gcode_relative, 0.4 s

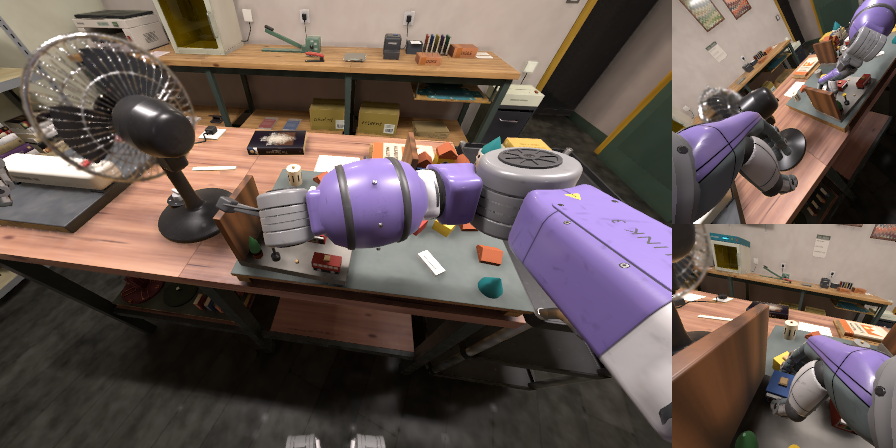R 475 133 84, 14 41 -90, 97 -23 5, 30, tips 15 24 124, 24 69 125, 7 69 125, -11 44 55. L 330 430 283, 0 0 -100, -87 49 0, 29, tips 15 -24 124, 24 -68 125, 6 -70 125, -10 -40 66. Base. Head 0 49. Camera 140 0 466, 66 0 -75, 0 -100 0

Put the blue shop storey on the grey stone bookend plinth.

T1 G91 G1 X-0.1 Y0.4 Z-4.1 A0.0 B0.0 C0.0 S15.1
T1 M100 (thumb) -0.2 -3.2 1.1
T1 M100 (index) 0.5 2.3 0.9
T1 M100 (middle) -0.1 1.6 1.2
T2 G91 G1 X0.0 Y0.0 Z0.0 A0.0 B0.0 C0.0 S29.4
